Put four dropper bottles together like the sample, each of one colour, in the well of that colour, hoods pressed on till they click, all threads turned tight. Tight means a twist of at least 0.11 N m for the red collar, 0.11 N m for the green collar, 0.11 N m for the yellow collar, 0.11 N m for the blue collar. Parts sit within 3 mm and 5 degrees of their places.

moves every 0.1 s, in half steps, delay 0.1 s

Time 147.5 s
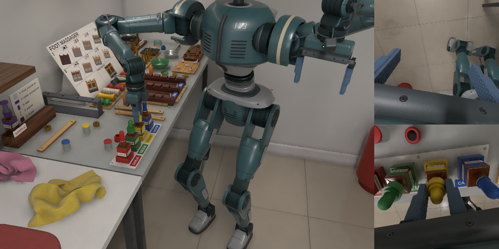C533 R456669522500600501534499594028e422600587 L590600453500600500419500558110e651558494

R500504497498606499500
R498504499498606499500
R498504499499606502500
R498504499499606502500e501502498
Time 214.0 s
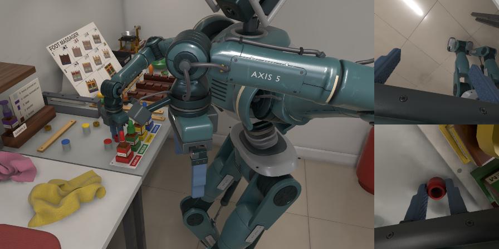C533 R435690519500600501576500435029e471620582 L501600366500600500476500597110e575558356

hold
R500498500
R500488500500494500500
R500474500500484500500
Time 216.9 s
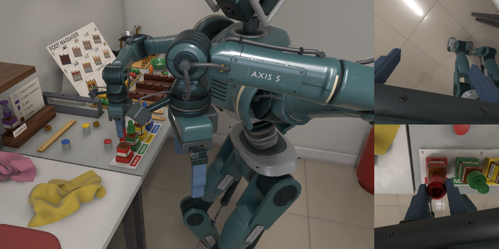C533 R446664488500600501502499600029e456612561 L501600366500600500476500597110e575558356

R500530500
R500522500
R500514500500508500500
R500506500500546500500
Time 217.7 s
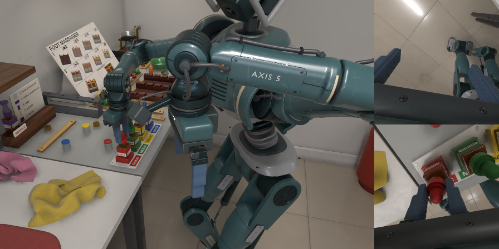C533 R447669488500600501567499574029e457616561 L501600366500600500476500597110e575558356

R500504500500612500500
R500504500498612499500
R500504500499612502500
R500504500500612500500
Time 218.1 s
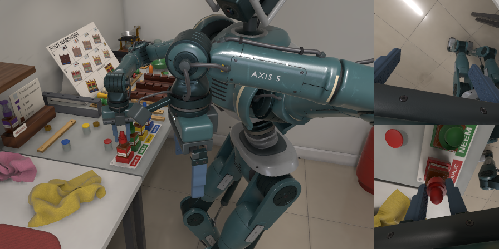C533 R447669488500600501600500501029e458619561 L501600366500600500476500597110e575558356

R500504500500610500500
R500504500500610500500
R500504500500612500500
R500504500500612500500
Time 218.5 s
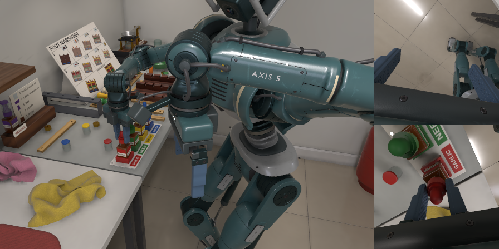C533 R447669488500600501569501428029e459623561 L501600366500600500476500597110e575558356

R500504500500612500500
R500504500500612500500
R500504500500612500500
R500504500500612500500e501504498
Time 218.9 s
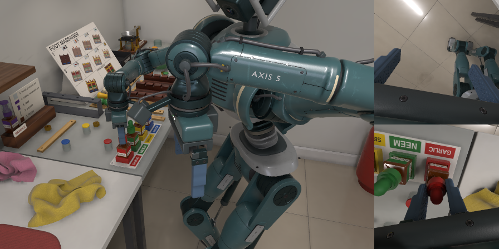C533 R447669488500600501494501400029e460627560 L501600366500600500476500597110e575558356

R500504500500610500500
R500504500500610500500e501502498
R500504500500612500500e497494500
R498504499500612500500
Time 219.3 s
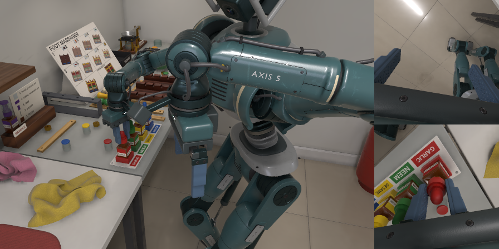C533 R447669488500600501423501436029e460627560 L501600366500600500476500597110e575558356

R498504499500604500500
R500504500500566500500
R500504500500526500500
hold
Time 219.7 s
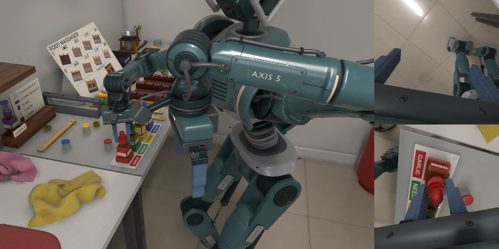C533 R447669488500600501402500480029e461629559 L501600366500600500476500597110e575558356

hold
R500500500
hold
hold
hold
R500500500500500500510
R500500500500500500508
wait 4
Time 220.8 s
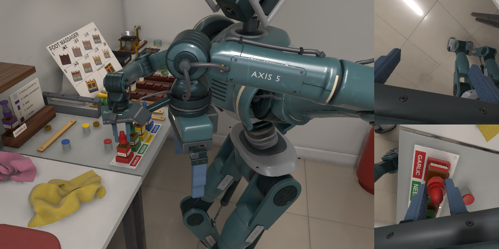C533 R447669488500600501402501480036e461629559 L501600366500600500476500597110e575558356

R500500500500496500500
R500502500500464500500
R500502500500420500500
R497502500500396500500
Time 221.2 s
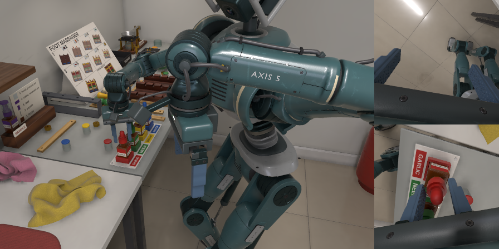C533 R447670488500600501407501462037e460627560 L501600366500600500476500597110e575558356

R499500502500392500500
R500500500500390500500
R500500500500390500500
R500500500500390500500
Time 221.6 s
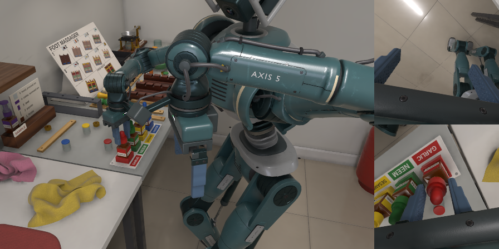C533 R447670488500600501464501407037e459624561 L501600366500600500476500597110e575558356

R500498500500390500500
R501498498500390500500
R500500500500390500500
R500500500500390500500
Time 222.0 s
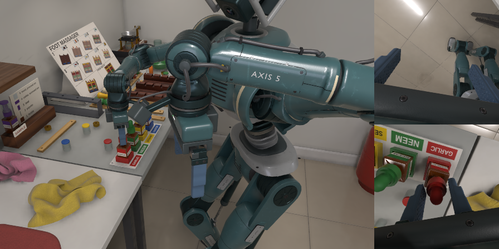C533 R447669488500600501543501410037e458620561 L501600366500600500476500597110e575558356

R500500500500390500500
R500500500500390500500
R500500500500390500500
R500498500500390500500
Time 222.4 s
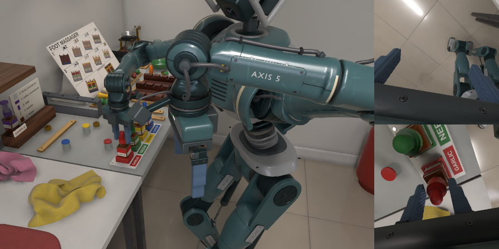C533 R447669488499600501595501470037e457617562 L501600366500600500476500597110e575558356

R500500500501390498500
R500500500501390498500
R500500500500390500500
R500498500500390500500
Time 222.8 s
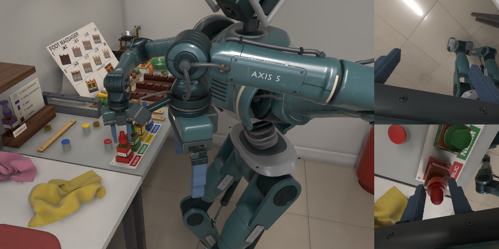C533 R447669488500600501587500549037e456614562 L501600366500600500476500597110e575558356

R500498500500390500500
R500500500500390500500e496482499
R500500500500390500500
R500500500501390498500
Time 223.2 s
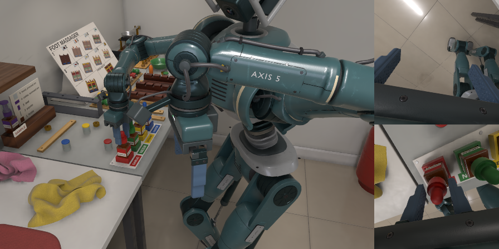C533 R447669488500600501524499597037e455611562 L501600366500600500476500597110e575558356

R500500500501394498500
R500500500500426500500
R500500500500470500500
R500500500500494500500
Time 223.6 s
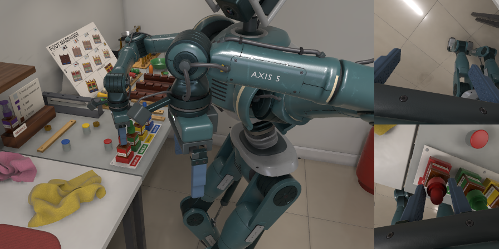C533 R447669488500600501462499592037e455609562 L501600366500600500476500597110e575558356

R500500500500500500488
hold
hold
hold
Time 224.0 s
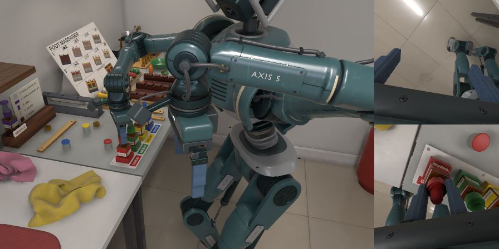C533 R447669488500600501461499592029e455609562 L501600366500600500476500597110e575558356

R500500500500504500500
R500500500500538500496
R500500500500580500500
R500500500500606500500
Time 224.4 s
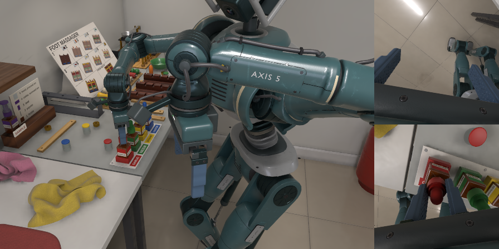C533 R447669488500600501489499599028e455610562 L501600366500600500476500597110e575558356

R500500500500612500500
R500500500499612502500
R498500499499612502500
R498500499500612500500
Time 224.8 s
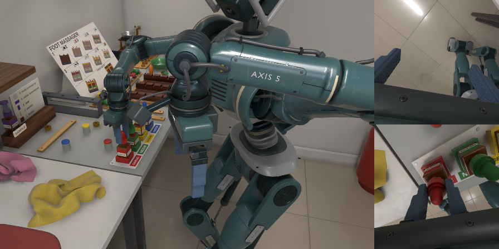C533 R447669488500600501566499575028e456613562 L501600366500600500476500597110e575558356

R498500499500612500500e502506501
R500500500499612502500
R500500500499612502500
R500500500499612502500
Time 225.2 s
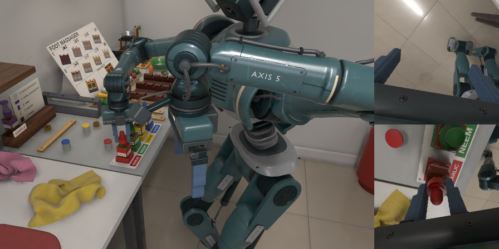C533 R447669488500600501600500501028e456615562 L501600366500600500476500597110e575558356

R498500499500612500500
R498500499500612500500
R500500500502612501500
R500500500500612503500
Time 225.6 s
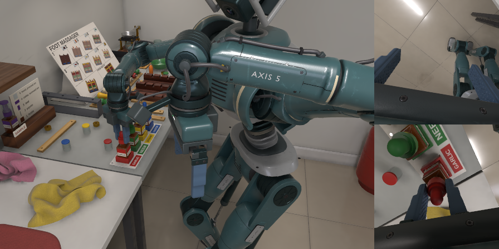C533 R447669488500600501568500427028e457619561 L501600366500600500476500597110e575558356

R499500502499614502500
R499500502500614500500
R499500502502612501500
R500500500502612501500
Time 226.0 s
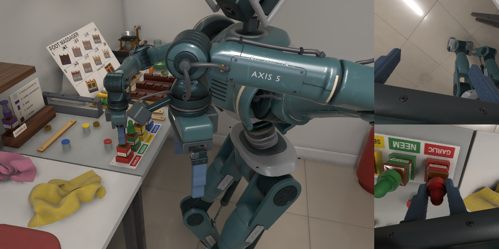C533 R447669488500600501491501400028e459623561 L501600366500600500476500597110e575558356

R500500500500612500500
R500500500500612500500
R500500500502612501500e504512495
R500500500502612501500
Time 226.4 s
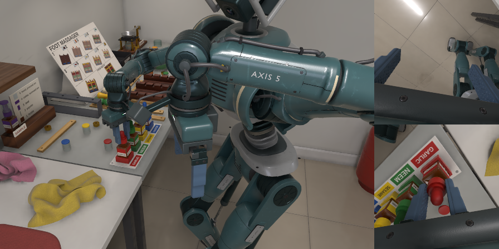C533 R447669488500600501420501439028e460627560 L501600366500600500476500597110e575558356

R500500500500610500500
R500500500500576500500
R500500500500530500500
hold
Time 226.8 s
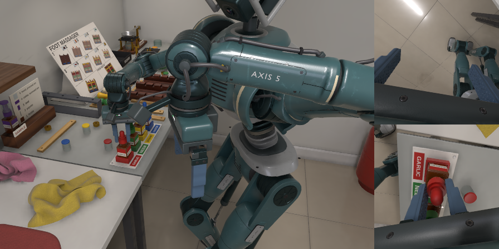C533 R447670488500600501401500490028e461629559 L501600366500600500476500597110e575558356

hold
R500498500500500500510
R500498500500500500508
R500500500
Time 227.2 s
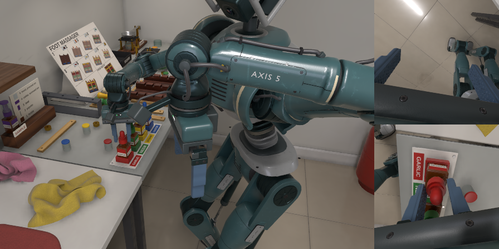C533 R447669488500600501401500490036e461629559 L501600366500600500476500597110e575558356

hold
R500500500500482500500
R500500500500440500500
R500500500500404500500
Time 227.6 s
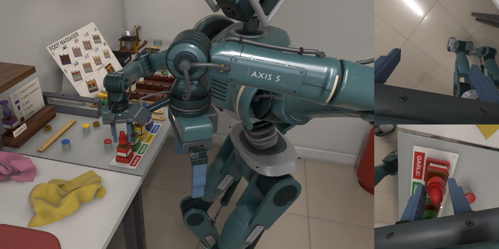C533 R447669488500600501405500470036e461628559 L501600366500600500476500597110e575558356

R500500500500390500500
R500500500500388500500
R500500500500388500500
R500500500500388500500
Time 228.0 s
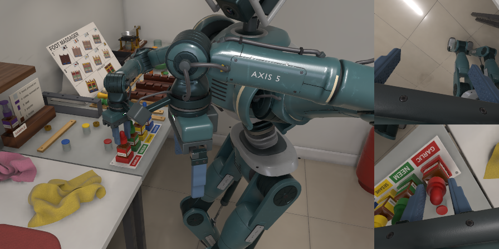C533 R447669488500600501457501410036e459624560 L501600366500600500476500597110e575558356

R500500500500388500500
R500500500500388500500
R500500500500388500500
R500500500500388500500
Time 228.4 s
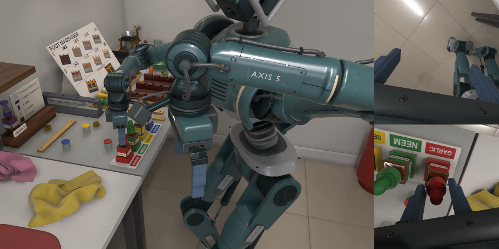C533 R447670488500600501538501407036e458620561 L501600366500600500476500597110e575558356

R500500500500388500500
R500500500500388500500
R500500500501388498500
R500498500500388500500
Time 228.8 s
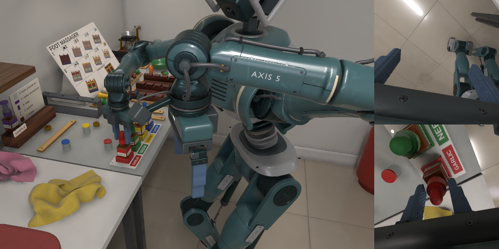C533 R447670488500600501594500466036e457617561 L501600366500600500476500597110e575558356

R500500500500388500500
R500500500500388500500
R500500500500388500500
R500500500501388498500
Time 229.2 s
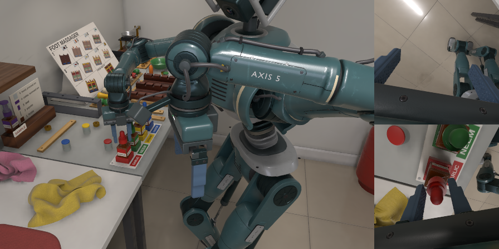C533 R447670488500600501588500547036e456614562 L501600366500600500476500597110e575558356

R500500500501388498500
R500500500500388500500
R500500500500388500500e496482502
R500500500500388500500
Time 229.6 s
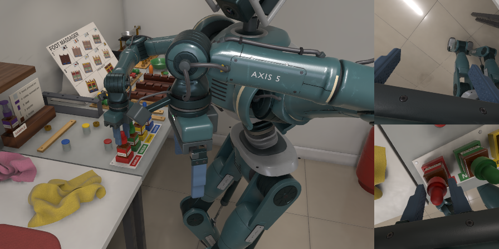C533 R447670488500600501525499597036e455611562 L501600366500600500476500597110e575558356

R498500499500388500500
R500500500501406498500
R500500500501448498500
hold
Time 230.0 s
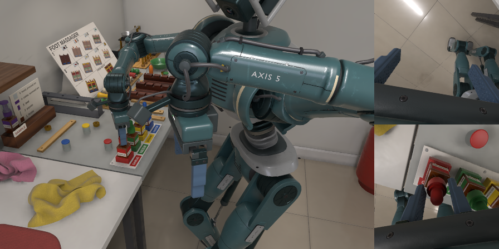C533 R447670488500600501462499593036e455609561 L501600366500600500476500597110e575558356

hold
R500500500500500500488
hold
hold
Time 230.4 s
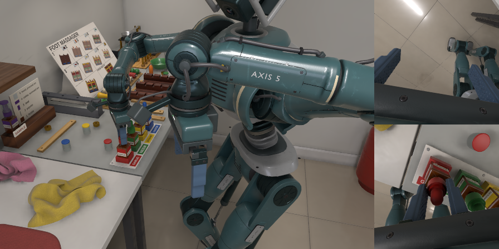C533 R446670488500600501461499592029e455609561 L501600366500600500476500597110e575558356

hold
R500500500500518500500
R500500500500560500500
R500500500499596502500
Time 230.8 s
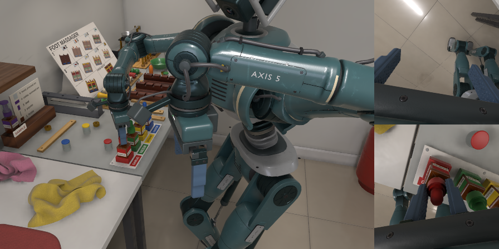C533 R446670488500600501480499598029e455610561 L501600366500600500476500597110e575558356

R500500500499610502500
R500500500500612500500
R500500500500612500500
R500500500499612502500
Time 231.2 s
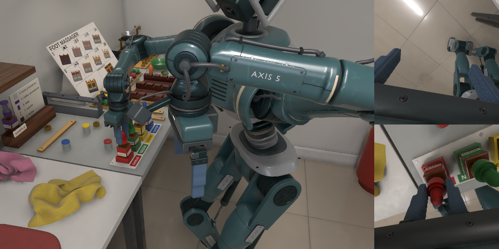C533 R447670488500600501558499581029e456613562 L501600366500600500476500597110e575558356

R500500500499612502500e503508503
R498500499500612500500
R498500499500612500500
R500500500499612502500
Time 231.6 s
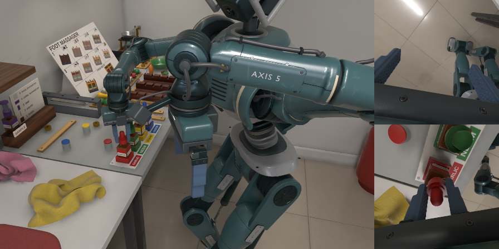C533 R447670488501600501599499512029e456615561 L501600366500600500476500597110e575558356

R500500500499612502500
R500500500500612500500
R498500499500614500500
R498500499502614501500
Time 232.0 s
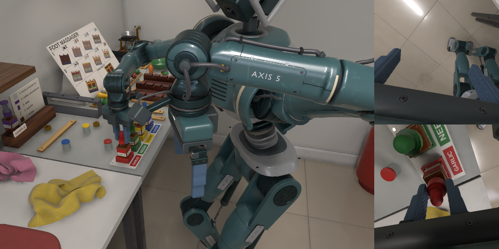C533 R447670488501600501575500434029e457619561 L501600366500600500476500597110e575558356

R500500500500612503500
R500500500499612502500
R499500502500612500500e503510500
R500500500500612500500
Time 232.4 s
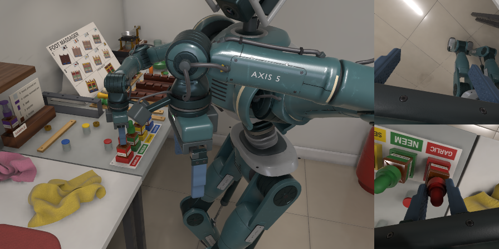C533 R447670488500600501502501400029e458622561 L501600366500600500476500597110e575558356

R500500500502612501500
R500500500500612500500
R500500500500612500500
R500500500500612500500
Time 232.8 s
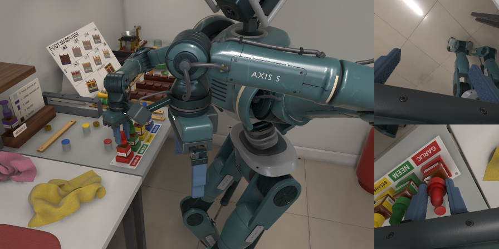C533 R447670488500600501427501431029e460626560 L501600366500600500476500597110e575558356

R500500500500612500500
R500500500500596500500
R500500500500552500500
R498500499500516500500
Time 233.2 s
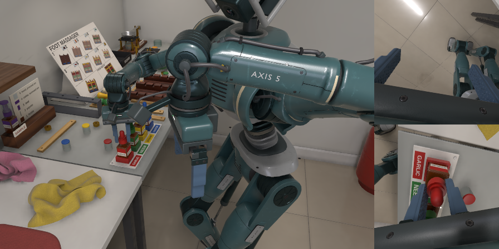C533 R447670488500600501401500489029e461629559 L501600366500600500476500597110e575558357

hold
hold
R500500500499500502510
R500500500499500502508
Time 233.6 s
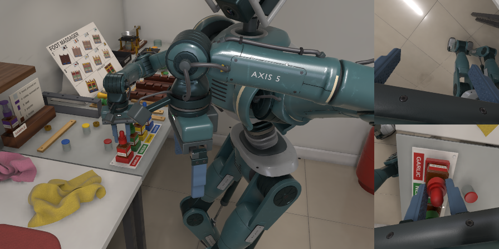C533 R446670488500600501401500490034e461629559 L501600366500600500476500597110e575558356

hold
hold
R500500500500482500500
R500500500500442500500
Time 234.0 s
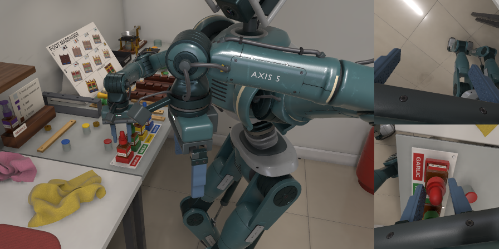C533 R446670488500600501401500485037e461629559 L501600366500600500476500597110e575558356

R500500500500408500500
R500500500500394500500
R500500500500392500500
R500500500500392500500
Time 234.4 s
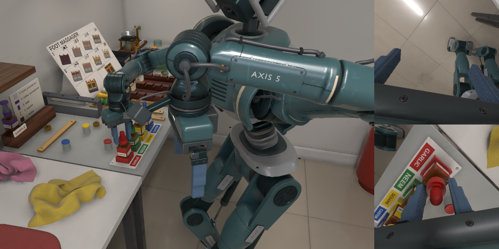C533 R447670488500600501437501422037e460625560 L501600366500600500476500597110e575558356

R500500500500392500500
R500500500500392500500
R500500500500394500500
R500500500500394500500
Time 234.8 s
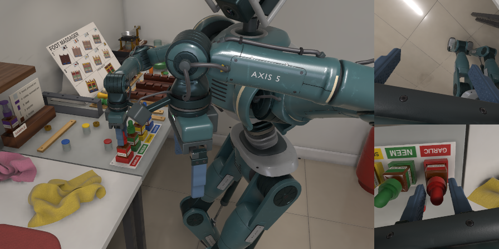C533 R447670488500600501511501401037e458622561 L501600366500600500476500597110e575558356

R500500500500392500500
R500500500500392500500
R500500500500392500500
R500500500500392500500
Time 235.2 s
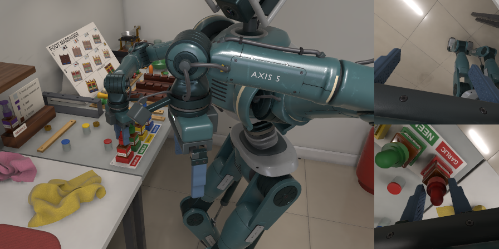C533 R447670488500600501579501439037e457619561 L501600366500600500476500597110e575558356

R500500500500392500500e494478501
R500500500501392498500
R500500500501392498500
R500500500498392499500
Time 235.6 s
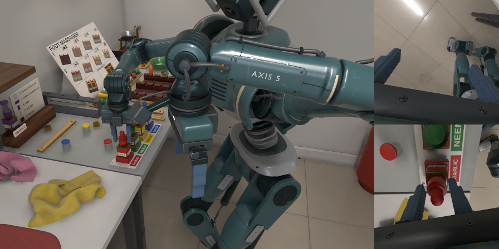C533 R447670488500600501599499515037e456615561 L501600366500600500476500597110e575558356

R499500502498392499500
R500500500500392500500
R501500498500392500500
R501500498500392500500
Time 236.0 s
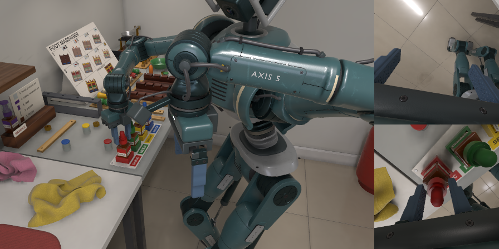C533 R447670488500600501558499582037e456612561 L501600366500600500476500597110e575558356

R500500500500392500500
R499500502500392500500
R499500502500410500500
R500500500500450500500
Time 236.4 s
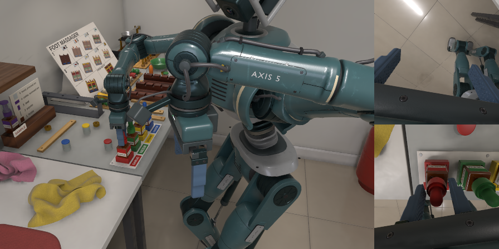C533 R446670488500600501486499599037e455610562 L501600366500600500476500597110e575558356

hold
hold
R500500500500502500488
hold
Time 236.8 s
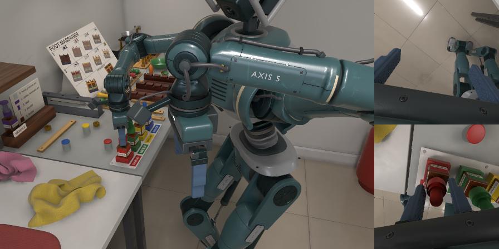C533 R447670488500600501480499598035e455610562 L501600366500600500476500597110e575558356

hold
hold
R500500500500516500500
R500500500500554500495
